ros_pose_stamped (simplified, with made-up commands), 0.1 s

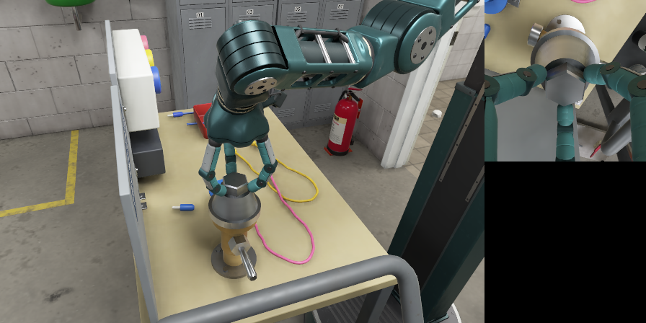R 609 37 208, 0 0 -100, 17 99 0, 43, tips 0 -30 153, 26 15 153, -25 15 152. Camera 781 454 583, -32 -73 -60, -92 39 3
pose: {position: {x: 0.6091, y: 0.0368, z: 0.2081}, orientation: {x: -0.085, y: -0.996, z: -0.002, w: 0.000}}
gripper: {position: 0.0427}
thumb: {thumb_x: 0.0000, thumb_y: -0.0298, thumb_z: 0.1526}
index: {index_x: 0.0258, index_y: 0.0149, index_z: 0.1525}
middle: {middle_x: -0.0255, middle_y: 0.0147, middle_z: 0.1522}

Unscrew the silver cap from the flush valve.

pose: {position: {x: 0.6086, y: 0.0368, z: 0.2082}, orientation: {x: -0.089, y: -0.996, z: -0.002, w: 0.001}}
gripper: {position: 0.0241}
thumb: {thumb_x: 0.0000, thumb_y: -0.0138, thumb_z: 0.1466}
index: {index_x: 0.0058, index_y: 0.0029, index_z: 0.1435}
middle: {middle_x: -0.0065, middle_y: 0.0037, middle_z: 0.1432}
